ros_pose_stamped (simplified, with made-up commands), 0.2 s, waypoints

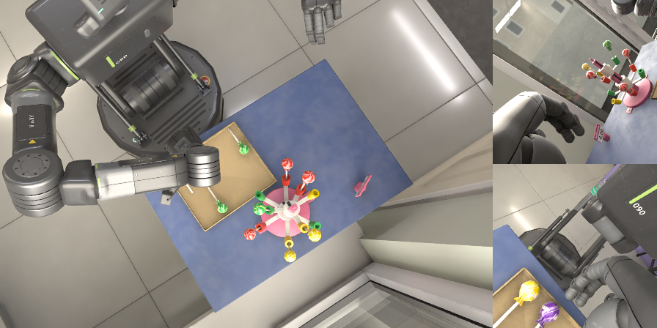R 425 -74 871, 10 9 -99, -99 -7 -11, 33, tips 15 23 124, 24 71 125, 6 71 125, -10 40 66, -22 39 59. L 445 308 1061, 48 -9 -87, -62 66 -41, 33, tips 15 -23 124, 24 -71 126, 6 -71 125, -10 -40 66, -21 -39 60. Camera 667 -87 1899, -13 10 -99, 67 74 -1
right_pose: {position: {x: 0.4246, y: -0.0739, z: 0.8708}, orientation: {x: -0.730, y: 0.680, z: -0.007, w: 0.068}}
right_gripper: {position: 0.0333}
right_thumb: {thumb_x: 0.0147, thumb_y: 0.0226, thumb_z: 0.1244}
right_index: {index_x: 0.0237, index_y: 0.0708, index_z: 0.1250}
right_middle: {middle_x: 0.0060, middle_y: 0.0710, middle_z: 0.1252}
right_ring: {ring_x: -0.0099, ring_y: 0.0403, ring_z: 0.0658}
right_little: {little_x: -0.0216, little_y: 0.0394, little_z: 0.0593}
left_pose: {position: {x: 0.4453, y: 0.3079, z: 1.0610}, orientation: {x: -0.385, y: 0.888, z: -0.141, w: 0.208}}
left_gripper: {position: 0.0333}
left_thumb: {thumb_x: 0.0149, thumb_y: -0.0226, thumb_z: 0.1243}
left_index: {index_x: 0.0236, index_y: -0.0707, index_z: 0.1257}
left_middle: {middle_x: 0.0065, middle_y: -0.0710, middle_z: 0.1254}
left_ring: {ring_x: -0.0099, ring_y: -0.0399, ring_z: 0.0657}
left_little: {little_x: -0.0215, little_y: -0.0388, little_z: 0.0597}

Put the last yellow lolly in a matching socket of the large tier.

right_pose: {position: {x: 0.4219, y: -0.0786, z: 0.8701}, orientation: {x: -0.787, y: 0.613, z: -0.009, w: 0.065}}
right_gripper: {position: 0.0335}
right_thumb: {thumb_x: 0.0148, thumb_y: 0.0225, thumb_z: 0.1245}
right_index: {index_x: 0.0236, index_y: 0.0704, index_z: 0.1250}
right_middle: {middle_x: 0.0060, middle_y: 0.0709, middle_z: 0.1251}
right_ring: {ring_x: -0.0099, ring_y: 0.0403, ring_z: 0.0655}
right_little: {little_x: -0.0213, little_y: 0.0394, little_z: 0.0590}
left_pose: {position: {x: 0.4453, y: 0.3076, z: 1.0611}, orientation: {x: -0.385, y: 0.888, z: -0.142, w: 0.208}}
left_gripper: {position: 0.0334}
left_thumb: {thumb_x: 0.0150, thumb_y: -0.0222, thumb_z: 0.1243}
left_index: {index_x: 0.0236, index_y: -0.0708, index_z: 0.1257}
left_middle: {middle_x: 0.0065, middle_y: -0.0711, middle_z: 0.1254}
left_ring: {ring_x: -0.0100, ring_y: -0.0406, ring_z: 0.0648}
left_little: {little_x: -0.0211, little_y: -0.0392, little_z: 0.0594}
